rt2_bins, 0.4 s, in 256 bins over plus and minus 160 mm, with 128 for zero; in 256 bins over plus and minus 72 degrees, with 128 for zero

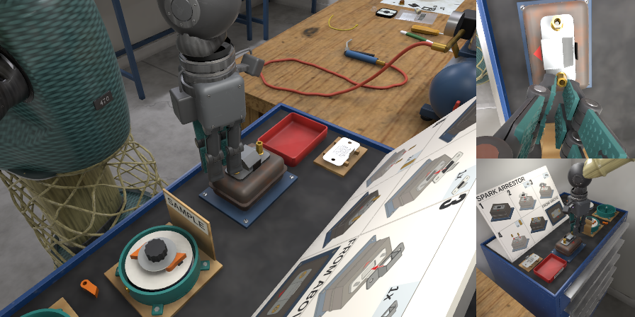R 678 -200 91, 1 0 -100, 82 -58 1, 11. Camera 894 -516 438, -38 64 -67, 88 47 -5

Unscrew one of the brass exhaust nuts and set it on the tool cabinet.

0 137 125 128 128 128 187 255
